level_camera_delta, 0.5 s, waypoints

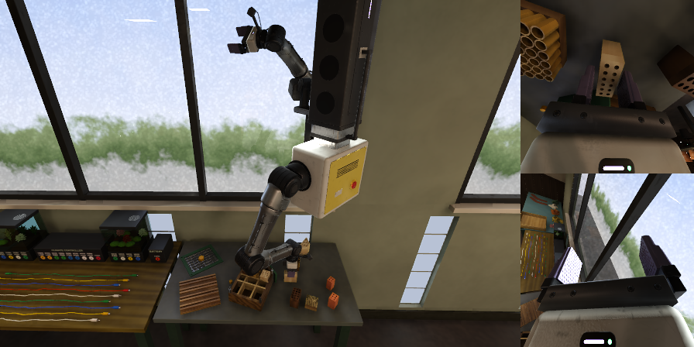R -101 -22 1198, -92 1 38, 30 -59 75, 94. L 166 1122 1039, 0 100 0, -5 0 -100, 39. Base. Camera 1189, 0 44 90, 100 0 0

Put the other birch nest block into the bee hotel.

R500500500 L499506499500500500461
